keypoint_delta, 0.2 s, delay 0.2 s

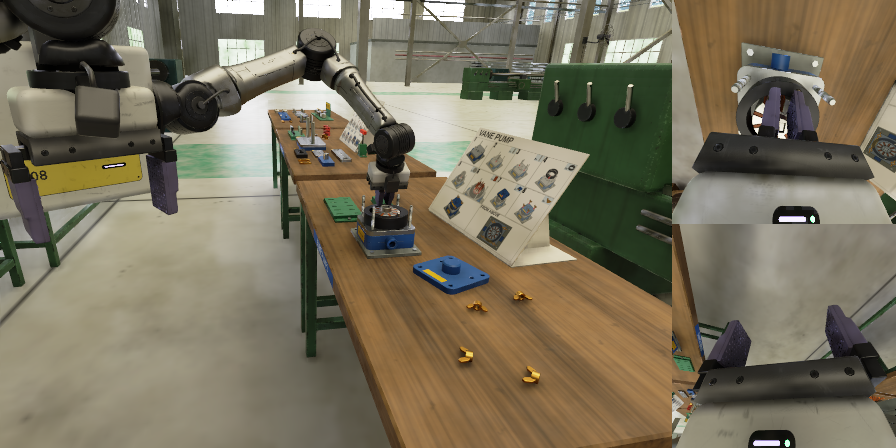R -203 125 349, 0 100 0, -72 0 -70, 94. L 132 325 1034, -5 94 34, 98 -1 18, 13. Camera 1256, 1 36 93, 100 -2 0

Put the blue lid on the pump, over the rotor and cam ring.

R500500500500500500500500500 L501471494546501502466502496
